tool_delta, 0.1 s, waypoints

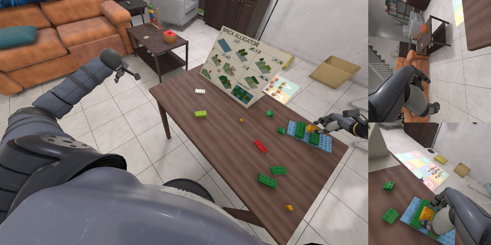R 600 492 282, -21 97 13, 51 0 86, 14, tips 15 27 124, 15 67 125, 6 45 62, -10 43 56, -22 42 51. L -350 430 568, -56 82 11, -20 0 -98, 34, tips 15 -13 124, 15 -80 125, 6 -44 74, -10 -40 66, -21 -39 59. Base. Camera 572, 0 84 54, 100 0 0

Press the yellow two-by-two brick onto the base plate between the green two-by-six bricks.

R469519517498499504486t502530488i505470488m500500500r500499500l500500500 L501500500500500501501t500501500i500500500m500500500r500500500l499500500 B500500500
